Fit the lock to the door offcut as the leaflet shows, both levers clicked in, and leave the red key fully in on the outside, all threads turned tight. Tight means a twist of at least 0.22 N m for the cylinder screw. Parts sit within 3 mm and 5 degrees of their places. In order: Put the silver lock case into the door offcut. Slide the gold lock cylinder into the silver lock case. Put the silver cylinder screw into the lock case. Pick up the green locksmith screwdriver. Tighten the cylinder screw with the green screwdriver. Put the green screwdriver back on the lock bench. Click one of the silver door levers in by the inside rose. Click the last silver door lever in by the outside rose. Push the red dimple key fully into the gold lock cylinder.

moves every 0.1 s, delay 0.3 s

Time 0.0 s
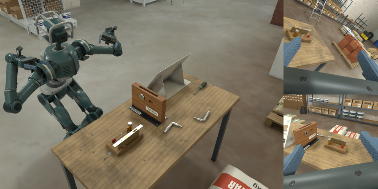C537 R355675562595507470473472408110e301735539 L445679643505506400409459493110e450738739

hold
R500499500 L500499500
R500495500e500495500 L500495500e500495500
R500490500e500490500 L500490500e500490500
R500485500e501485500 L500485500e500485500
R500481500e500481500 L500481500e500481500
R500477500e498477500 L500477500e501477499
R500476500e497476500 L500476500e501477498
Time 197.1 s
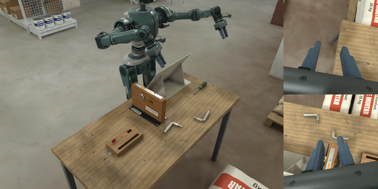C537 R537664547553583482468500405026e446647589 L668682682542582460431500428039e623668770

hold
hold
hold
L495510496501504499511
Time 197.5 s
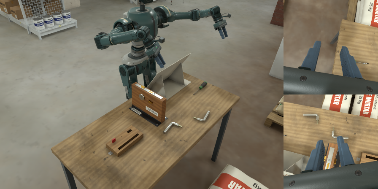C537 R537664547553583482468500405026e445647588 L668682682542582460431501428039e623668770

L491521491502509498500
L486533484501513495500
L483542479500514491500
L479549476500517488500
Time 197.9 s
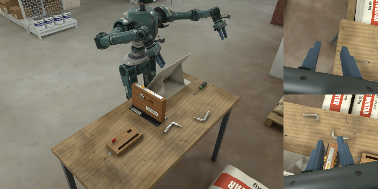C537 R537665547553583482468500405026e445647588 L665686680541582459426503432048e623669770

L478550474500519487500
L477549474502522490500
L475549475504525492500
L476545479507526495500
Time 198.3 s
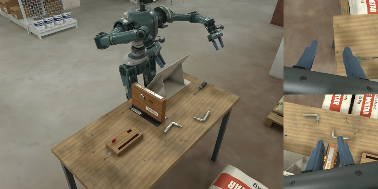C537 R537665547553583482468500405026e445647589 L657706670542575449414516452050e621675772

L477541482510526497500
L479536485511526499500
L479535486513526501500e505506476
L480532488514524503500
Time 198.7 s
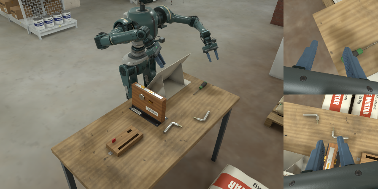C537 R537664547553583482468500405026e445647588 L647726661528578444404527490050e621682767

L480532490515523503500
L480532492516523504500
L481532492517523505500
L482533493516520505500
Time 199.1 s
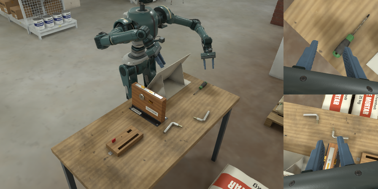C537 R537665547553583482468500405026e445647588 L638741655506589455407522530050e623685755

L484534494515517505500
L489529495511511503500
L493521496506506501500
L497512499
